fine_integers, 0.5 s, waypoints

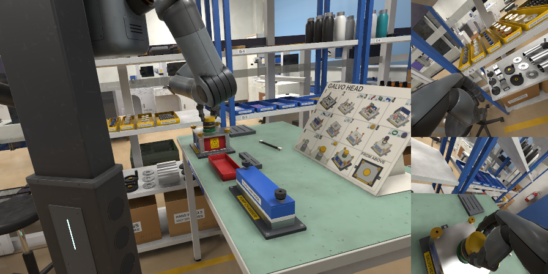R 467 -186 151, 0 0 -100, 88 -48 0, 46, tips 17 14 124, 26 77 125, 6 78 124, -14 43 56. L 300 375 89, 0 -1 -100, -71 -70 1, 12, tips 16 -32 123, 25 -61 124, 6 -61 125, -13 -40 67. Base. Camera -589 -522 377, 91 31 -28, 30 -95 -8
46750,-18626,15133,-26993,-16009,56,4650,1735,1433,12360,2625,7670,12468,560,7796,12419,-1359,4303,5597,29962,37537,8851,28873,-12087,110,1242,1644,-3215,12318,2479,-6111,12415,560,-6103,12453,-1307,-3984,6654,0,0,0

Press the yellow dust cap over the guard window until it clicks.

46690,-18308,15025,-27020,-16037,27,3166,2362,6219,10642,2435,5279,11873,560,5414,11616,-1348,4308,5589,30074,37508,8817,28871,-12086,84,1238,1642,-3226,12318,2461,-6118,12413,560,-6109,12450,-1320,-3983,6664,3,0,5
